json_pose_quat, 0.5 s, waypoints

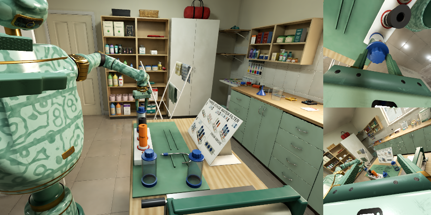R 357 -246 588, 45 89 -7, 82 -44 -36, 110. L 230 583 224, -4 0 -100, -77 -64 3, 52. Base. Camera 578 -452 608, -19 93 -33, 98 21 2
{"right": {"position": [0.357, -0.246, 0.588], "rotation": [0.458, -0.684, -0.261, -0.505], "gripper": 0.110}, "left": {"position": [0.230, 0.583, 0.224], "rotation": [0.008, 0.905, -0.425, -0.017], "gripper": 0.052}, "base": [0.000, 0.000, 0.000]}

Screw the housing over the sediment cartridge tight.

{"right": {"position": [0.358, -0.246, 0.588]}, "left": {"position": [0.230, 0.582, 0.223], "rotation": [0.010, 0.843, -0.538, -0.014], "gripper": 0.028}}
